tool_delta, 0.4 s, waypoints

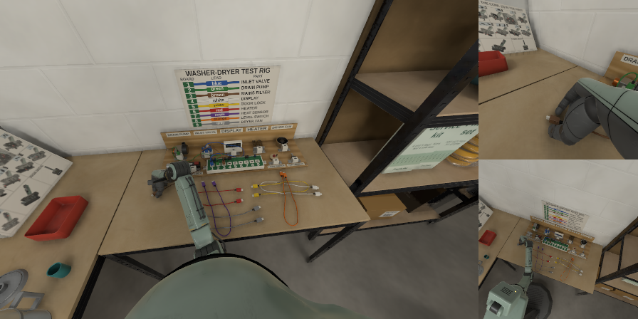R -411 677 436, -38 88 -28, -60 0 80, 14, tips 20 33 148, 20 79 150, 8 52 89, -13 48 79. Base. Head -17 46. Camera 1516, 0 72 70, 100 0 0

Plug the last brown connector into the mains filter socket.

R500500501500500500486t500511498i501490498m500500494r500500494
